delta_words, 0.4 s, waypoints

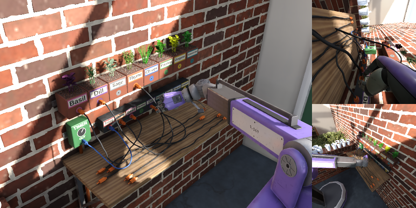R 22 765 1181, -57 68 47, -75 -18 -64, 0, tips 16 39 121, 16 62 122, 7 32 70, -8 29 64, -17 31 57. Base. Camera 878, 0 53 85, 100 0 0

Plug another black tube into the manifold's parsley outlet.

R left 54 down 23 away 8 ccw 2t504528485i506471489m500500500r500500498l500500501 B500500500
